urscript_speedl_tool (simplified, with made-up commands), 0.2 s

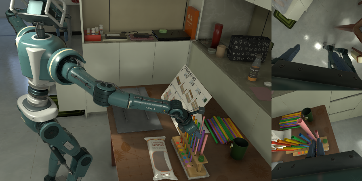R 325 770 894, 63 77 13, 20 0 -98, 5. L -518 670 1821, 0 100 0, 66 0 -75, 110. Base. Camera 1766, 2 52 85, 100 -4 0

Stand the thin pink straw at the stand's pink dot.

right: speedl(in_tool([-0.002, 0.000, 0.004, 0.00, 0.00, 0.00]), a=5)
right: rq_move(255)
left: speedl(in_tool([0.000, 0.000, 0.000, 0.00, 0.00, 0.00]), a=5)
left: rq_move(0)
set_base([0.000, 0.000, 0.00])
